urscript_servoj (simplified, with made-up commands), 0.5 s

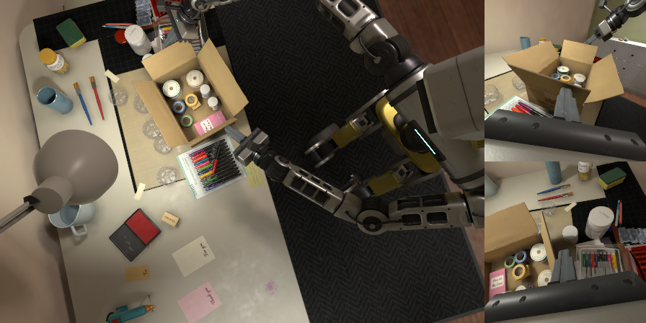R joints 35 89 -48 61 -70 39 -23, 442 -704 158, 63 -16 -76, -24 -97 1, 0. L joints 56 -20 -78 49 88 -16 135, 450 -350 146, 22 -93 -29, -98 -19 -10, 0. Torso joints 375. Camera 553 -128 1134, -8 -12 -99, -81 58 -1
right: servoj([0.6030, 1.5458, -0.8411, 1.0684, -1.2159, 0.6807, -0.4031])
right: rq_move(255)
left: servoj([0.9798, -0.3538, -1.3562, 0.8483, 1.5272, -0.2852, 2.3568])
left: rq_move(255)
set_torso([0.375])

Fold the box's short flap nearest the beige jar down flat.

right: servoj([0.5566, 1.6078, -0.8903, 1.2545, -1.0132, 0.6468, -0.6502])
left: servoj([0.9802, -0.3568, -1.3553, 0.8440, 1.5289, -0.2862, 2.3540])
